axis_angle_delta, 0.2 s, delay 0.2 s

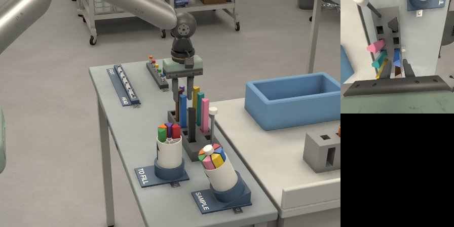R 667 58 134, 0 0 -100, -100 0 0, 32. Base. Camera 238 -1338 859, 24 85 -47, 96 -27 0

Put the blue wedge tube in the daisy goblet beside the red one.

position: 0.0 -0.1 0.4; gripper: 1.5
